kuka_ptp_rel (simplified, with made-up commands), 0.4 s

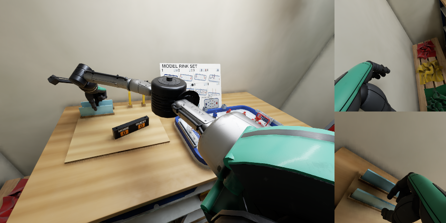R joints 96 22 -91 49 55 -71 67, 733 -224 70, 0 -1 -100, 83 -55 1, 11, tips 15 28 125, 15 65 125, 6 43 74, -10 40 66, -21 39 60. L joints -35 61 86 127 89 -97 7, 314 463 233, 0 0 -100, -100 0 0, 96, tips 15 12 123, 21 -106 124, 4 -106 125, -13 -107 122, -28 -104 102. Torso joints 230. Base. Head -46 29. Camera 126 -65 440, 54 -63 -56, -71 -70 10

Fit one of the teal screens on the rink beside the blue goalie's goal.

R: PTP_REL {A1 -0.79, A2 -0.24, A3 -0.07, A4 -0.47, A5 -0.39, A6 0.73, A7 0.26}
R: GRIP(11.1)
